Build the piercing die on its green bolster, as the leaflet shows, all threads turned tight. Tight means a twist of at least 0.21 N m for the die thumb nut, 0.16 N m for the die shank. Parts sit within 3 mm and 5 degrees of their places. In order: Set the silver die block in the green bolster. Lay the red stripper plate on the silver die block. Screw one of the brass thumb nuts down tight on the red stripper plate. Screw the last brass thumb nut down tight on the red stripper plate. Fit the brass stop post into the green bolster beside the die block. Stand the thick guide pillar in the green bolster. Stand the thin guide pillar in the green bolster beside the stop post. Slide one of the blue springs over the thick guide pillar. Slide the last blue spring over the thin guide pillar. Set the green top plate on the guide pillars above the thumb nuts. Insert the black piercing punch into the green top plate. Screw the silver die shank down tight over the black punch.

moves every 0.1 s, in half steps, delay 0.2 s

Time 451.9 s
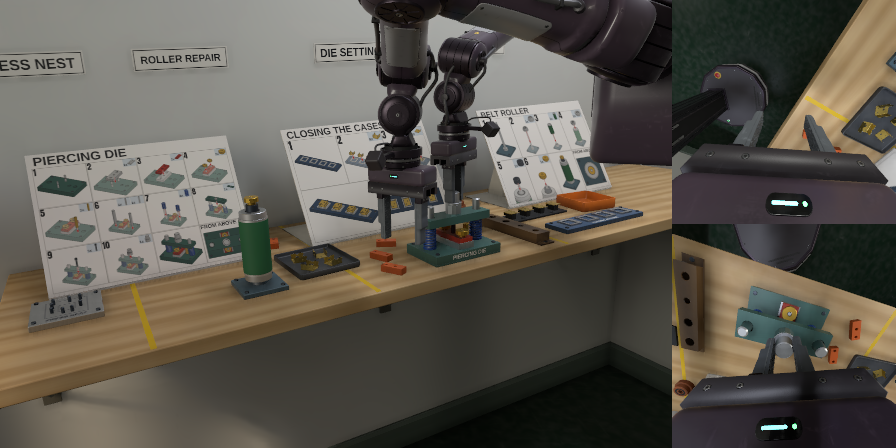C516 R561568531500600499419500442024e613472577 L527570475500600500422500563059e523472407

R502500504501612502500
R504500503503610501500e496502497
R504500503500606500500e498494496
R504500503500590500500
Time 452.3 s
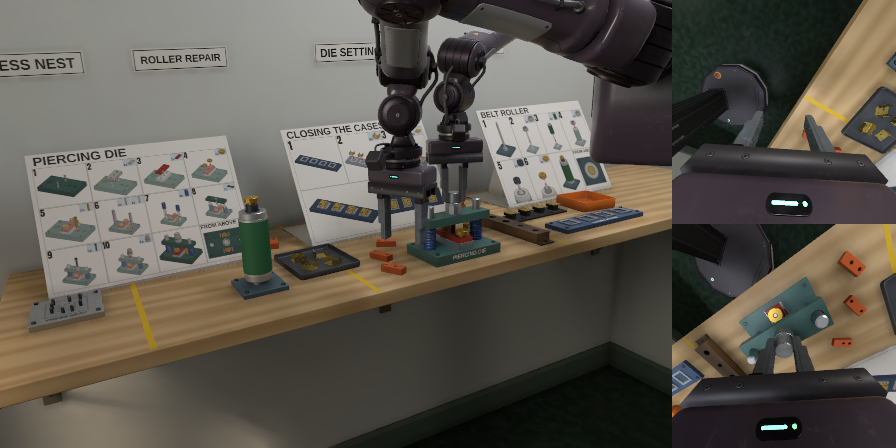C516 R561568531500600499402500522024e613472577 L527570475500600500422500563059e523472407

R504500503500572500500e498506501
R504500503500566500500e497490495
R504500503503566501500
R505500502503564501500
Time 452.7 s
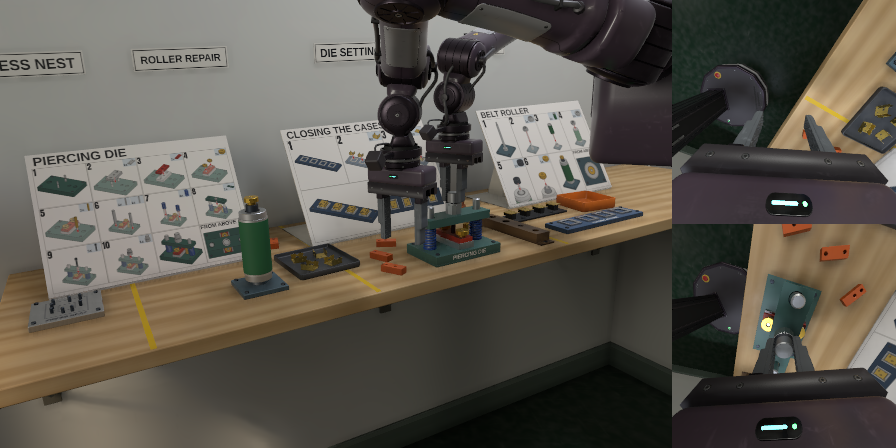C516 R561568531500600499435501576024e613471577 L527570475500600500422500563059e523472408

R504500503500564500500e499510503
R501500502500566500500e498494496
R501500502501566502500e496490493
R501500502501566502500
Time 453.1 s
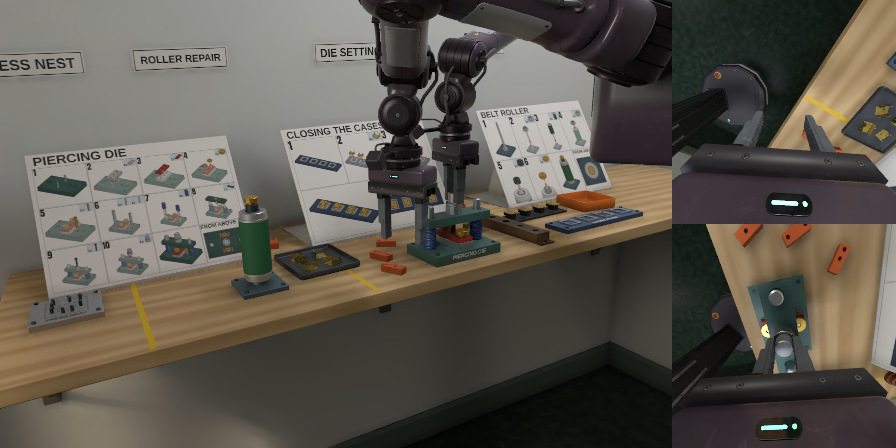C516 R562568531500600500477500597025e613471577 L528570475500600500422500563059e523472408

R502498504500560500500
R502500504500536500500
hold
hold
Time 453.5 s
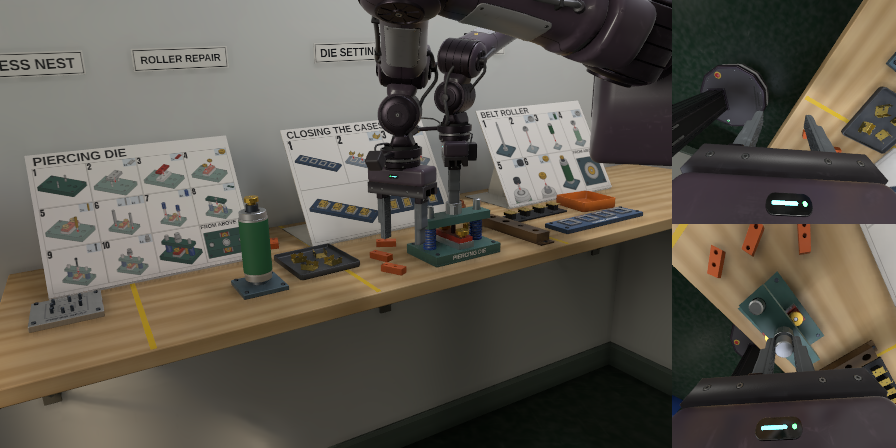C516 R561568531500600500521500598025e613472577 L527570475500600500422500563059e523472408

R504500503501502502511
hold
hold
hold
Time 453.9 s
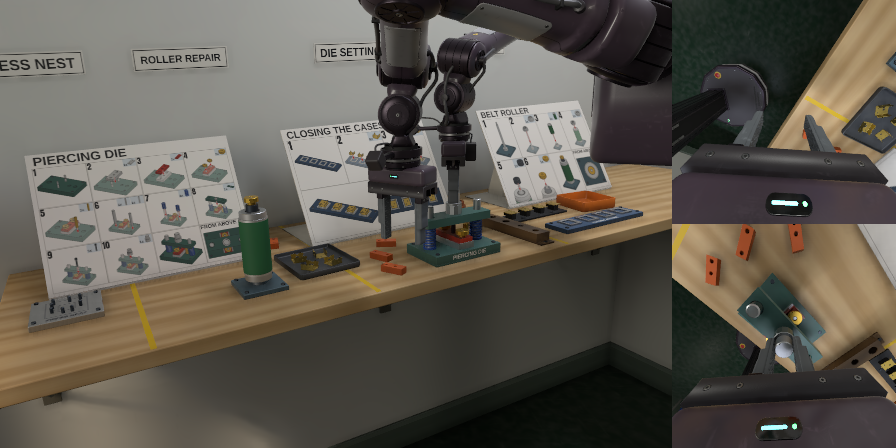C516 R561568531499600500523500597024e613473577 L527570475500600500422500563059e523472408

hold
hold
hold
hold
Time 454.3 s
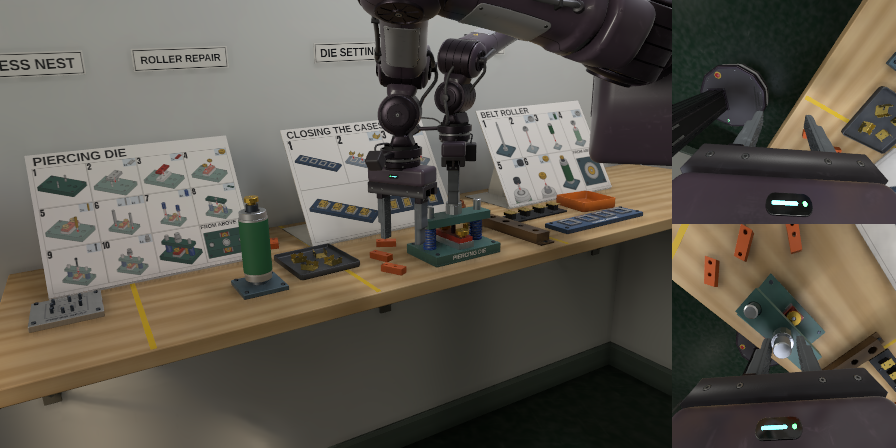C516 R561568532499600500524500597035e613473577 L527570475500600500422500563059e523472408

R503496501
R503486501
R504472503e504480495
R510450510500498500500e517464498
R519430522499496498535e537444500
